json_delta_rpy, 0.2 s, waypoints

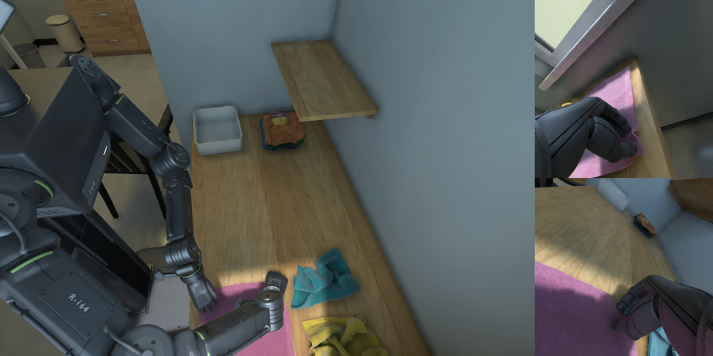R 517 -231 15, 1 0 -100, 34 94 0, 14, tips 13 24 104, 17 51 106, 4 51 105, -11 51 102, -23 52 92. L 311 -248 15, 0 0 -100, -41 91 0, 16, tips 12 -23 105, 17 -52 106, 3 -52 105, -10 -49 103, -23 -52 92. Base. Camera 462 -461 864, 9 62 -78, 99 -13 2

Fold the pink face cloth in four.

{"right": {"position": {"x": -1.3, "y": -3.2, "z": -3.0}, "rotation": {"roll": -0.1, "pitch": 0.1, "yaw": 0.0}, "grip": 0.07, "thumb": {"thumb_x": 0.0, "thumb_y": 4.0, "thumb_z": 0.0}, "index": {"index_x": 0.0, "index_y": -6.0, "index_z": 0.0}, "middle": {"middle_x": 0.0, "middle_y": -5.0, "middle_z": 0.0}, "ring": {"ring_x": 0.0, "ring_y": -5.0, "ring_z": 0.0}, "little": {"little_x": 0.0, "little_y": -5.0, "little_z": 0.0}}, "left": {"position": {"x": 1.8, "y": -2.6, "z": -2.7}, "rotation": {"roll": 0.0, "pitch": 0.1, "yaw": 0.0}, "grip": 0.09, "thumb": {"thumb_x": 0.0, "thumb_y": -5.0, "thumb_z": 0.0}, "index": {"index_x": 0.0, "index_y": 6.0, "index_z": 0.0}, "middle": {"middle_x": 0.0, "middle_y": 5.0, "middle_z": 0.0}, "ring": {"ring_x": 0.0, "ring_y": 6.0, "ring_z": 0.0}, "little": {"little_x": 0.0, "little_y": 5.0, "little_z": 0.0}}, "base": {"forward": -0.1, "left": 0.0, "turn_left": 0.0}}
